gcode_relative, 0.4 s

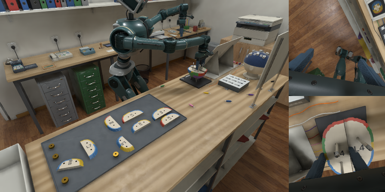R 570 28 113, 1 0 -100, -55 -83 0, 57. L 368 331 284, 0 0 -100, 19 -98 0, 110. Base. Camera 531 -1229 642, -26 79 -56, 95 31 -2

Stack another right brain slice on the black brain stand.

T1 G91 G1 X0.0 Y0.1 Z-0.6 A0.0 B0.0 C0.0 S71.5
